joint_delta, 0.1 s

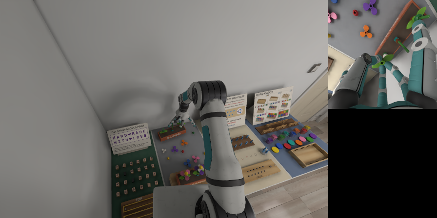R joints -1 55 85 0 41 3, 665 12 168, 0 0 -100, 100 -4 0, 12, tips 0 -15 147, 97 -32 141, 7 11 147, -7 12 147, -98 -31 141. Torso joints 824. Base. Camera 24 183 1009, 69 -4 -73, -5 -100 0

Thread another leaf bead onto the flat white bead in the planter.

R506521452499527405488t500506497i500500500m498495498r501496498l500500500
